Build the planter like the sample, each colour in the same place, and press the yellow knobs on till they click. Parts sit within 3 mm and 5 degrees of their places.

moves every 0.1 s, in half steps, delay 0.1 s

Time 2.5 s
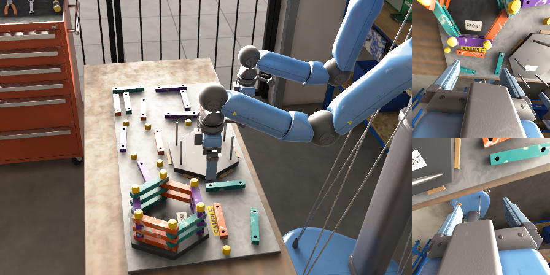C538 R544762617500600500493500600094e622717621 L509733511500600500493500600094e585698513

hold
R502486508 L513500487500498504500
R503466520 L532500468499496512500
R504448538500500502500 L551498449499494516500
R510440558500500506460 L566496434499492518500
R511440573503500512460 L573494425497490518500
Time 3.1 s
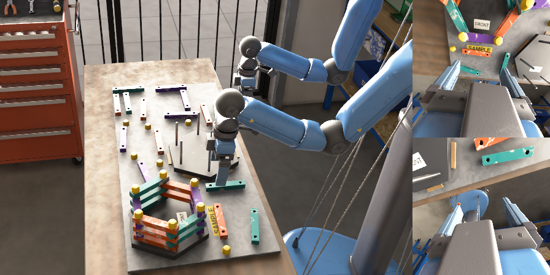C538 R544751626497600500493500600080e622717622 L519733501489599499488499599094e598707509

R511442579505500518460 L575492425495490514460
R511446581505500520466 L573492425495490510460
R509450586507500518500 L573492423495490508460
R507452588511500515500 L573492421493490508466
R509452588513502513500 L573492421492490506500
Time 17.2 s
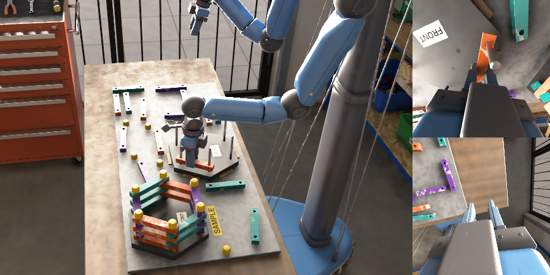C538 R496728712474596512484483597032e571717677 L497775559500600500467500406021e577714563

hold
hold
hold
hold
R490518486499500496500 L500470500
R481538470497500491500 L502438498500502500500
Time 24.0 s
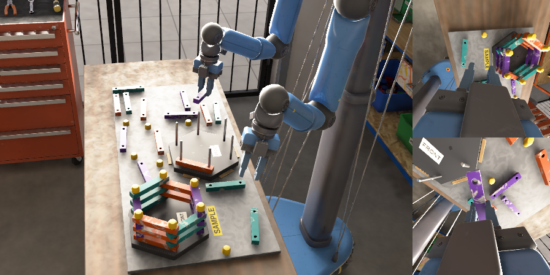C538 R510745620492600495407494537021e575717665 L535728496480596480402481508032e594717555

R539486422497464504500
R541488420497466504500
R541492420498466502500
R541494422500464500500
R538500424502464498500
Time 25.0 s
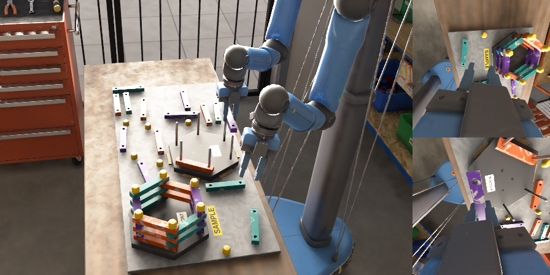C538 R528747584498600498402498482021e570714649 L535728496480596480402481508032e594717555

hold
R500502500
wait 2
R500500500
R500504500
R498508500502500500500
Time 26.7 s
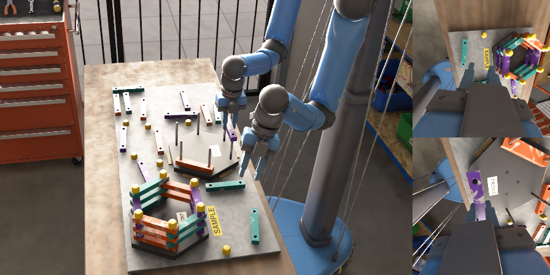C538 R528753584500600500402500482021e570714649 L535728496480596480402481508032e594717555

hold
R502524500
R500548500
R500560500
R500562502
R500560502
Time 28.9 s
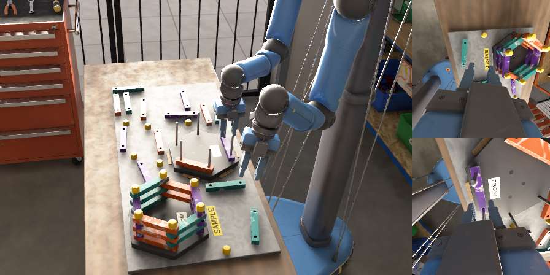C538 R528756586499600499402499483032e572715652 L535728496480596480402481508032e594717555

R493432570488504510500
R492458588488506510500
R490488600495506505500
R489514606504506501500
R487534603511506494500
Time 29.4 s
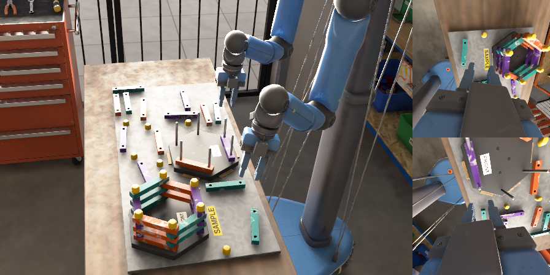C538 R525743608492599491401491487032e581718668 L535728496479596480402481508032e594717555

R488548599512506490500
R489558594510506490500
R490564590510506492500
R491568584
R493570574502504500500
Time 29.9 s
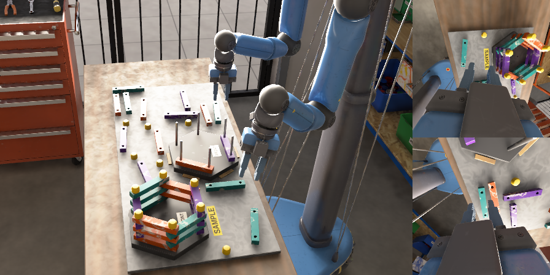C538 R522758634500600500400500492032e590718674 L535728496480596480402481508032e594717555

R496562554
R498548532502502500500
R499526514
R499508504
hold
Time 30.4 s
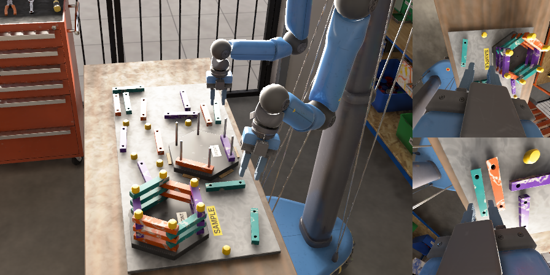C538 R521770644500600500400500494032e594717675 L535728496480596480402481508032e594717555

hold
R500516500
R500530500500502500500
R500536500
R500536500
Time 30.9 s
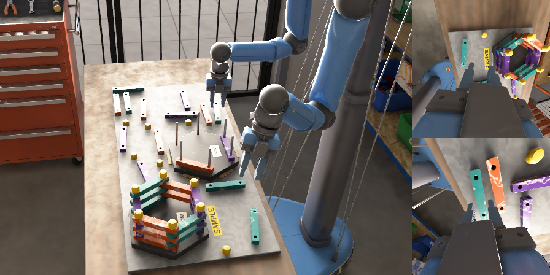C538 R521774644500600500400500495032e594717675 L535728496480596480402481508032e594717555

R500530500
R500522500
hold
R500502500
R500500500498500500468
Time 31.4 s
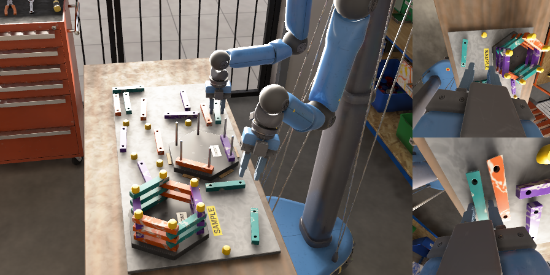C538 R521780644500600500400500495032e594717675 L535728496480596480402481508032e594717555

hold
hold
hold
hold
hold
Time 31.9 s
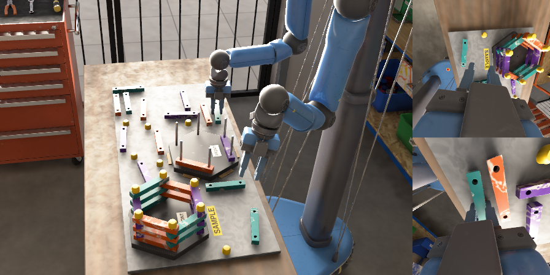C538 R521781644500600500400500495021e594717675 L535728496480596480402481508032e594717555

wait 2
R500472500
R498442498500502500500
R496422491500506500500
R489410480502510500500
R482408466502518500500
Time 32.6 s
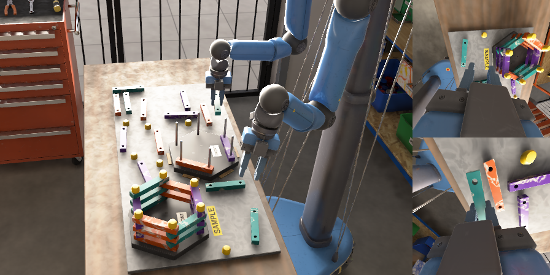C538 R520764642499600500400499499021e592718675 L535728496479596480402481508032e594717555

R476414455500526500500
R471432446495530505500
R468448441492530509500
R468462439490532508500
R466470439491534506500
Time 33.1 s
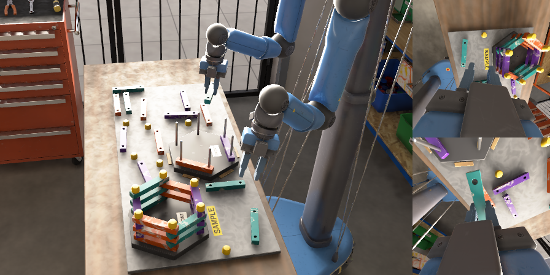C538 R512747627494600496404495527021e579718668 L535728496480596480402481508032e594717555

R466478439493534503500
R465486437496534499500
R465492435497534495500
R465496437499534494500
R466502439503534492500
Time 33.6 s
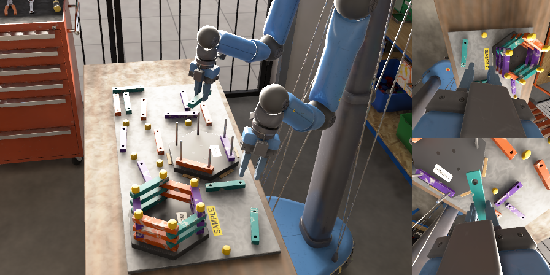C538 R502743609494600496418498557021e565714656 L535728496480596480402481508032e594717555

R470506444504530491500
R476508453503526492500
R480512462503522494500
R485516473502514498500
R489516482500510500500
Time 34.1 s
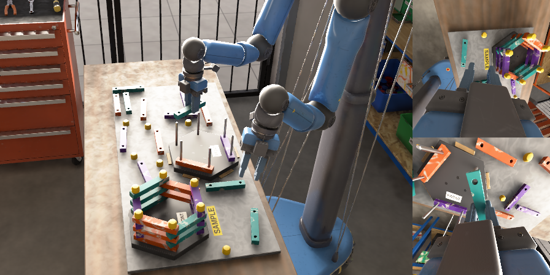C538 R495747597500600500433500575021e555709646 L535728496480596480402481508032e594717555

R496510491
hold
hold
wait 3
R502504500
R502506500
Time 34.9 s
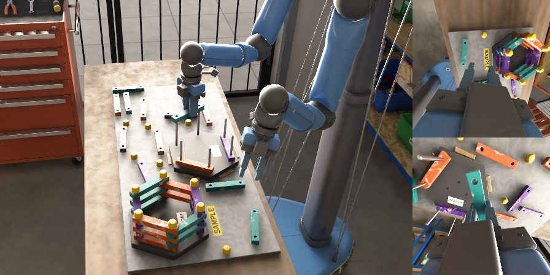C538 R495748596500600500435500576021e554709646 L535728496480596480402481508032e594717555

R502508502
R500508502
R500508500
R500508500
R500508500
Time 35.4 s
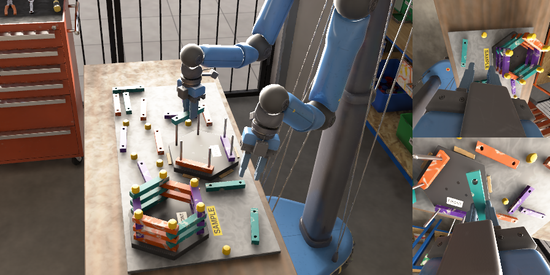C538 R495751596500600500435500576021e555709646 L535728496480596480402481508032e594717555

R500508500
R500508500
R502506500
hold
hold
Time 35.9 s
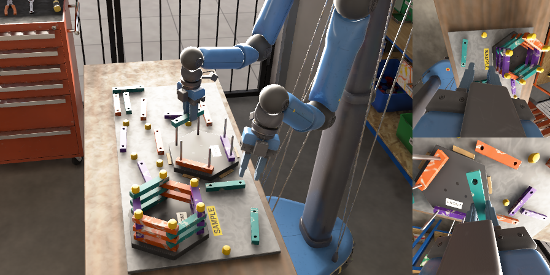C538 R495753596500600500435500576021e555709647 L535728496480596480402481508032e594717555

hold
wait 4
R502522502
R502546502
R502560500
R502564500
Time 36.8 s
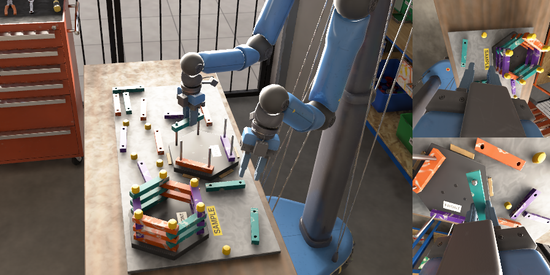C538 R495761596500600500435500576021e556710647 L535728496480596480402481508032e594717555

R502562502
R502554502
R502542502
R502530500500500500511
R502514500
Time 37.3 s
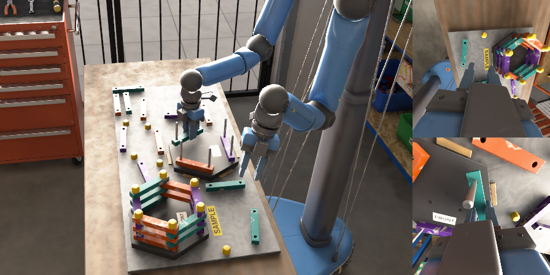C538 R495775596500600500435500576021e556710647 L535728496480596480402481508032e594717555

hold
R502500502
hold
hold
hold
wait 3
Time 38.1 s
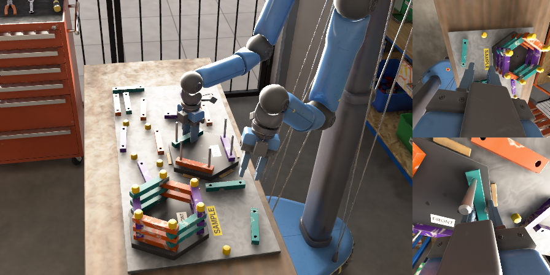C538 R495775596500600500435500576032e556710648 L535728496480596480402481508032e594717555

R498498498
hold
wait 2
R500476500
R497452506500498500500
R479450527500488500500
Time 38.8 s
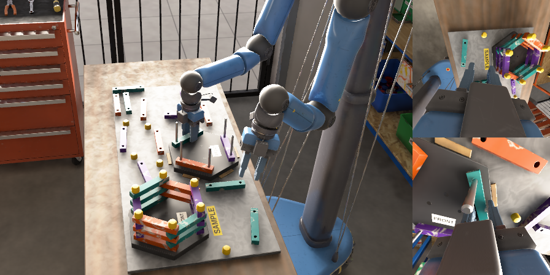C538 R495772596500600500435500576032e556710648 L535728496480596480402481508032e594717555

R459460549500476500500
R447474559500468500500
R442486563500466500500
R442494565502468500500
R444496563502468500500
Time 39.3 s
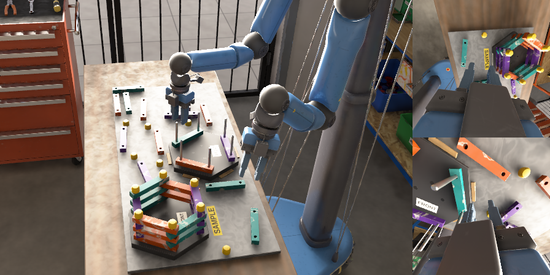C538 R482764610500600499418500557032e550709652 L535728496480596480402481508032e594717555

R444498563500466500500
R444500563500466500500
R444504563502466500500
R442504563502466500500
R444506565500466502500
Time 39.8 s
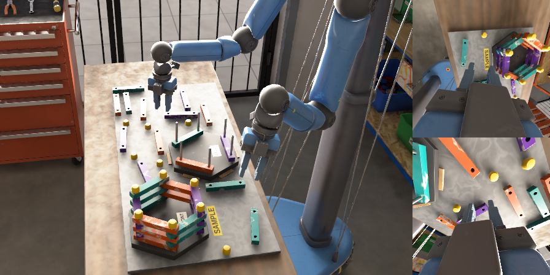C538 R466764628500600500404500528032e540704656 L535728496479596480402481508032e594717555

R444510563500468502500
R447512559500468500500
R451514556500470500500
R462516544500478502500
R475518528502486502500
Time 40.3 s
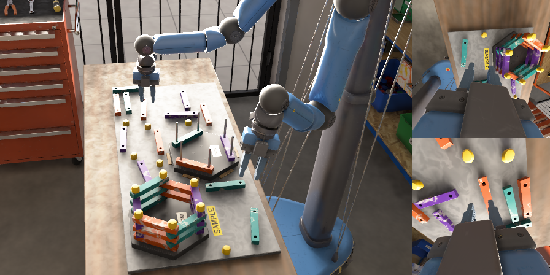C538 R451768644500600499400500498032e528697660 L535728496480596480402481508032e594717555

R488512512502492500500
R497502504
hold
hold
R500514498
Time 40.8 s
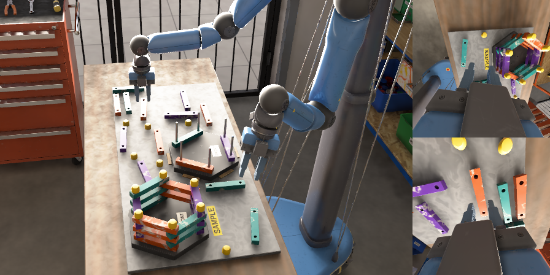C538 R449770647500600500400500493032e526696661 L535728496480596480402481508032e594717555

R500530498
R500536500
R500536500500500502500
R500530500
R502520500
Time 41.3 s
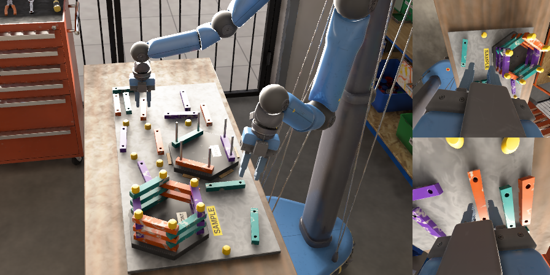C538 R449778647500600500400500493032e523693660 L535728496480596480402481508032e594717555

R502510500
hold
hold
R500500500500500500468
hold
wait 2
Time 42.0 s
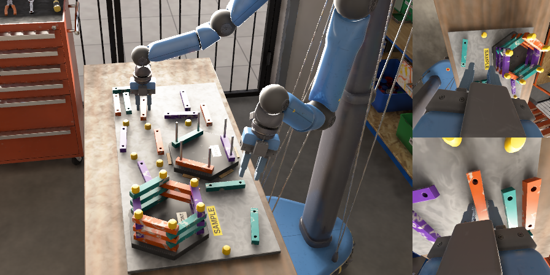C538 R449780647499600500400500493032e523693660 L535728496480596480402481508032e594717555

hold
hold
hold
hold
R503472496500498500500
R510446492500494500500
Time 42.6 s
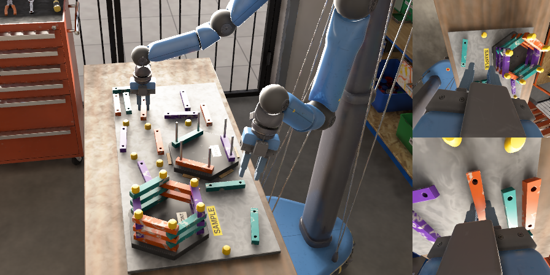C538 R449780647500600500400500493021e524694660 L535728496480596480402481508032e594717555

R528430479500486500500
R549424466500476498500
R561430456500468498500
R566440449500464500500
R569450445500464500500
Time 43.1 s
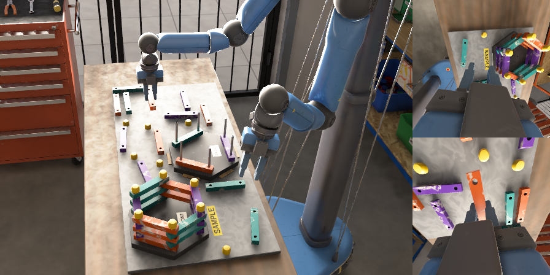C538 R460761638499600500404499473021e539705659 L535728496480596480402481508032e594717555

R568456447500464498500
R568462447500464498500
R568466447500464498500
R568468447500464498500
R568470447498464500500
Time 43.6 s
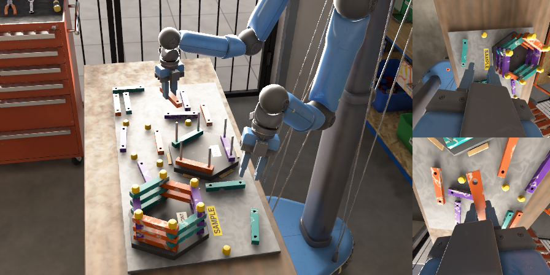C538 R479750624499600500419500442021e551710655 L535728496480596480402481508032e594717555

R568476449497464504500
R566480451497464506500
R566482451495466507500
R566486451495466507500
R564492451497466504500
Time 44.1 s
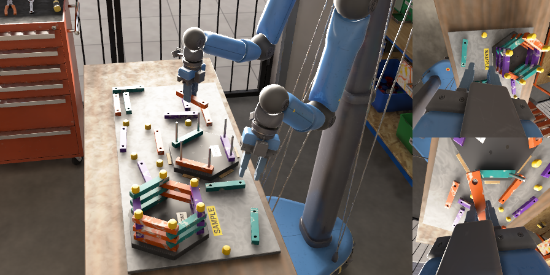C538 R498744610494600496443494418021e563714655 L535728496480596480402481508032e594717555

R561498452498466502500
R550510460500472498500
R538518470505480495500
R519522483505490493500
R507522493505496493500
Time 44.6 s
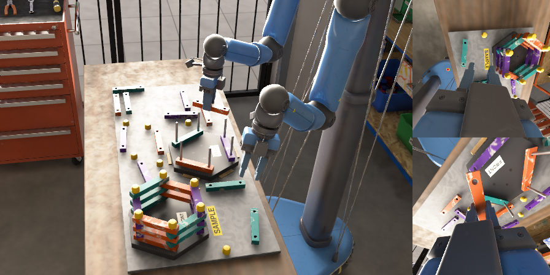C538 R512746599496600497466496406021e567714654 L535728496480596480402481508032e594717555

hold
R500502502
R500500502
hold
hold
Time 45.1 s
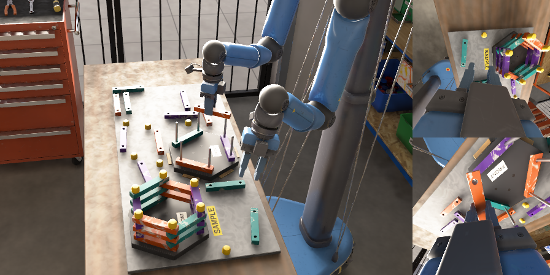C538 R512748599499600499466498406021e566714653 L535728496480596480402481508032e594717555

R500502500502500498500
R500506500
R500508500502500498500
R502508500
R500506500
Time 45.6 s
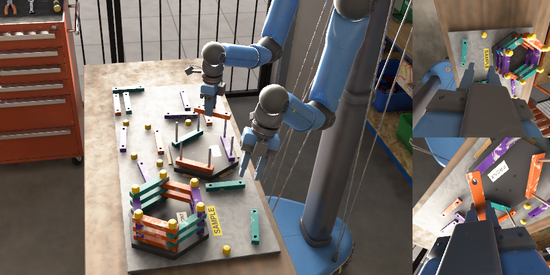C538 R512750599500600500466500406021e566714653 L535728496480596480402481508032e594717555

R500508500
R500508500
R502508500
R500508500
R500508500
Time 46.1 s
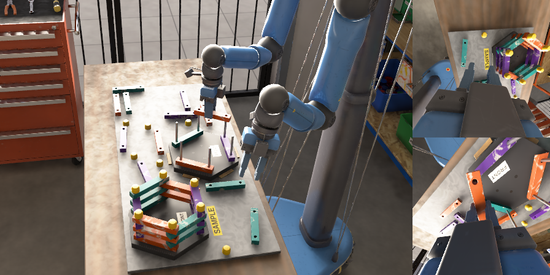C538 R512752599500600500466500406021e567714653 L535728496480596480402481508032e594717555

hold
hold
hold
R500520500
R500540500
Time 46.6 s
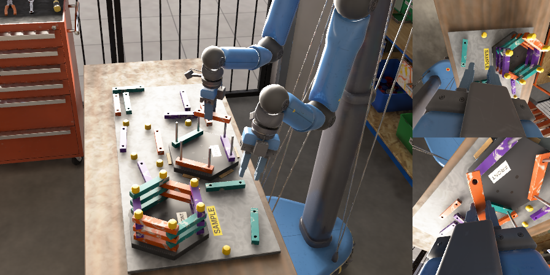C538 R512755599500600500466500406021e567714654 L535728496480596480402481508032e594717555

R500550500
R500552500
R500548500
R500540500
R500530500
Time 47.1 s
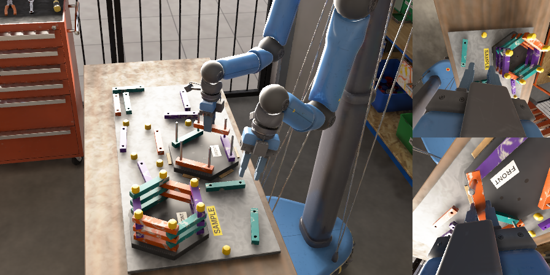C538 R512768599500600500466500406021e568715655 L535728496480596480402481508032e594717555

R502522500500500500511
hold
R500502500
hold
hold
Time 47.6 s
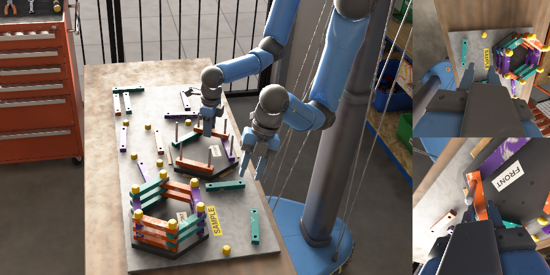C538 R512771599500600500466500406032e568715655 L535728496480596480402481508032e594717555

hold
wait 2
R500474500
R500446502
R499424506500504500500
R496412513500508500500
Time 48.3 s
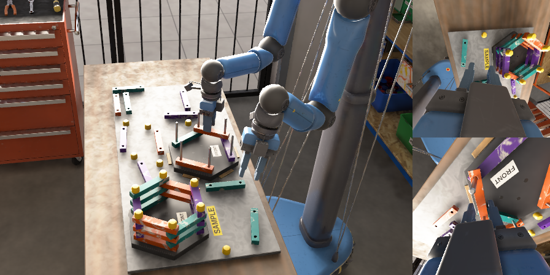C538 R512761599500600500465500406032e568715655 L535728496480596480402481508032e594717555

R491414529495512503500
R486428542492518509500
R481450558492526511500
R478468567492532509500
R475486573495534503500
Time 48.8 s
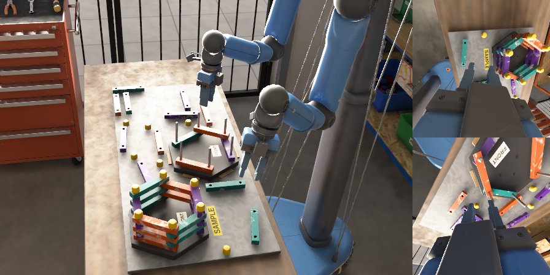C538 R507743612492600494447491416032e570716660 L535728496480596480402481508032e594717555

R475500573498534500500
R475512573501532496500
R475520573503532494500
R475526571505534493500
R475530571506534491500
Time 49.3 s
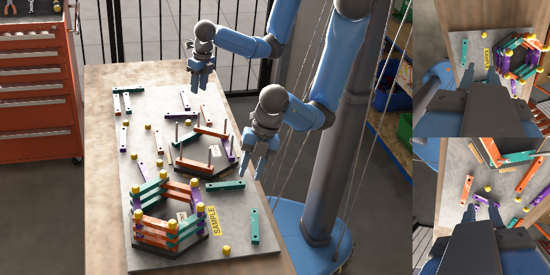C538 R500747632495600497423494437032e571717665 L535728496480596480402481508032e594717555

R475534571504532491500
R477538571503532492500
R475544573503532496500
R475550573502534498500
R477554571502534500500
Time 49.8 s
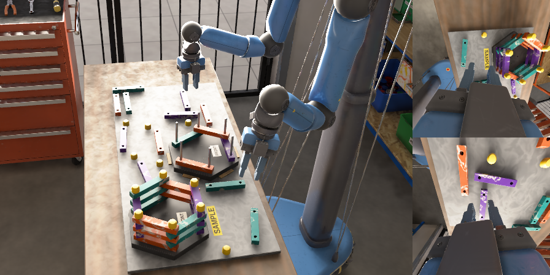C538 R493759652501600500406501465032e569717668 L535728496480596480402481508032e594717555

R478554565502530502500
R483546548500522502500
R489534528500512500500
R496518513502506500500
hold
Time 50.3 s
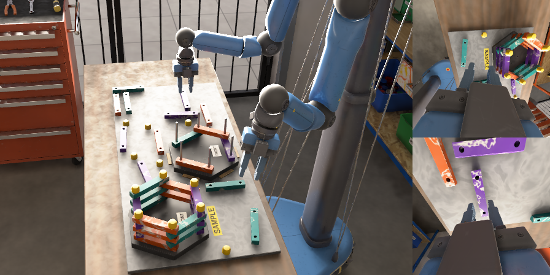C538 R489770664500600500402500482032e568716670 L535728496480596480402481508032e594717555

hold
hold
R500516500
R498532500500498500500
R500536500
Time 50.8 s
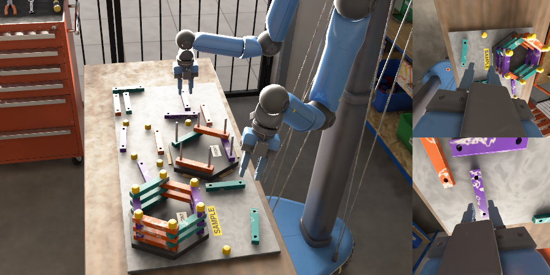C538 R489773664500600500402500482032e569716670 L535728496480596480402481508032e594717555

R500534500
R500530500
R500522500
hold
R500502500
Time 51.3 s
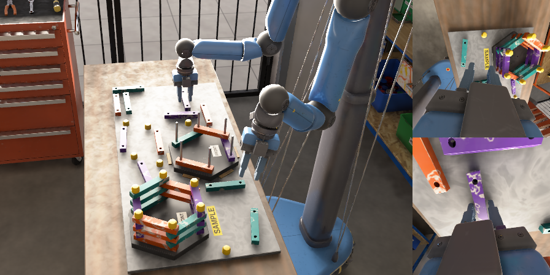C538 R489780664500600500402500481032e568716670 L535728496480596480402481508032e594717555

R500500500500500500468
hold
hold
hold
hold
hold
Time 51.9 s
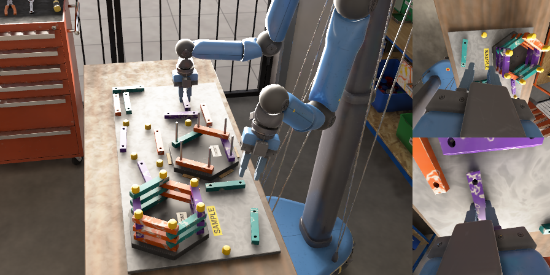C538 R489780664500600500402500481021e568716670 L535728496480596480402481508032e594717555

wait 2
R499472492
R500446478
R498436453
R497436428
R495442414498500500500
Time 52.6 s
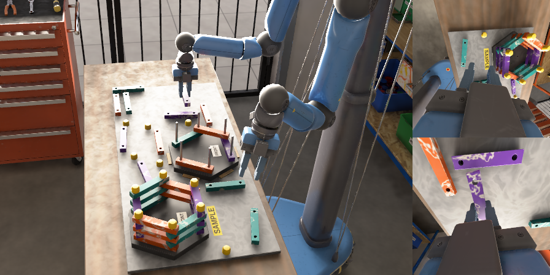C538 R489767654500600501402500481021e567716668 L535728496480596480402481508032e594717555

R496448410
R496452408
R497456404
R495458404
R495460404
